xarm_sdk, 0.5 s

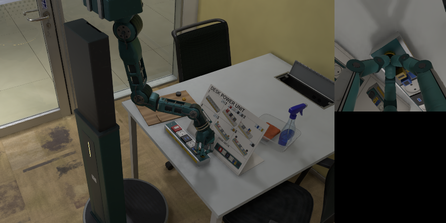R 290 -314 69, -1 0 -100, -32 95 0, 2, tips 0 -10 152, 8 5 152, -8 5 152. Base. Camera -669 -1160 1323, 51 60 -62, 78 -63 2
arm.set_servo_cartesian([289.7, -313.5, 68.7, 179.8, -0.3, -161.5])
arm.set_gripper_position(14)
arm.move_thumb(0.0, -9.8, 152.1)
arm.move_index(8.2, 4.7, 152.4)
arm.move_middle(-8.0, 4.6, 152.3)
base.move(0.0, 0.0, 0.0)

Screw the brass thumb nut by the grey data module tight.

arm.set_servo_cartesian([289.6, -313.4, 55.4, 179.7, -0.1, -178.1])
arm.set_gripper_position(48)
arm.move_thumb(0.0, -10.5, 152.7)
arm.move_index(10.6, 5.7, 153.3)
arm.move_middle(-12.3, 6.8, 154.2)
base.move(-0.1, 0.0, 0.0)
